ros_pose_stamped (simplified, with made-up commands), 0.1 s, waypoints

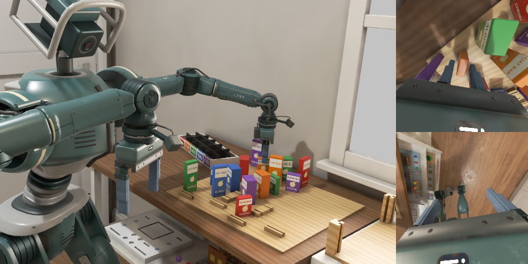R 364 -202 243, 0 0 -100, 0 -100 0, 110. L 416 622 71, 0 1 -100, 30 -95 0, 35. Base. Camera 798 -959 647, -36 88 -29, 92 39 4
right_pose: {position: {x: 0.3643, y: -0.2019, z: 0.2434}, orientation: {x: -1.000, y: 0.000, z: 0.000, w: 0.000}}
right_gripper: {position: 0.1100}
left_pose: {position: {x: 0.4160, y: 0.6223, z: 0.0710}, orientation: {x: -0.988, y: -0.154, z: -0.002, w: 0.003}}
left_gripper: {position: 0.0348}
base: {forward: 0.0000, left: 0.0000, turn_left: 0.000}

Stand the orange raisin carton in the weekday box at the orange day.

right_pose: {position: {x: 0.3643, y: -0.2020, z: 0.2433}, orientation: {x: -1.000, y: 0.000, z: 0.000, w: 0.000}}
left_pose: {position: {x: 0.4162, y: 0.6222, z: 0.0717}, orientation: {x: -0.988, y: -0.154, z: -0.003, w: 0.003}}
base: {forward: -0.0004, left: 0.0002, turn_left: 0.000}
